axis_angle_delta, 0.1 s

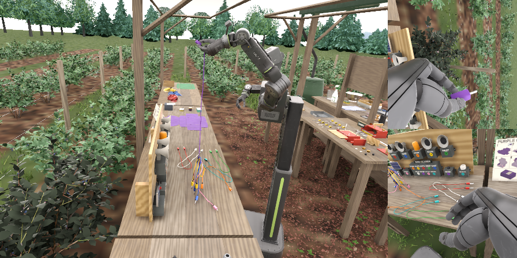R 268 -376 1181, -36 66 -66, 93 33 -17, 21, tips 12 23 105, 18 56 105, 3 57 105, -10 57 102, -23 58 92. L 433 542 1698, 91 -39 11, -34 -57 75, 2, tips 16 -29 104, 14 -48 106, 5 -38 52, -8 -36 47, -18 -35 43. Base. Camera 108 1770 1739, 24 -90 -35, -96 -28 5

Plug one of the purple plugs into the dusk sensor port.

right position: 0.0 0.0 0.0; rotation: 0.58 0.81 -0.03 0.1; gripper: 2.1; thumb: 0.0 0.0 0.0; index: 0.0 0.0 0.0; middle: 0.0 0.0 0.0; ring: 0.0 0.0 0.0; little: 0.0 0.0 0.0
left position: -1.6 4.5 1.7; rotation: 0.14 0.58 0.81 0.2; gripper: 0.0; thumb: 0.2 -2.0 -0.8; index: 0.4 2.1 -1.1; middle: 0.0 0.0 0.0; ring: 0.0 0.1 -0.1; little: 0.0 0.0 0.0
base: 0.0 0.0 0.0
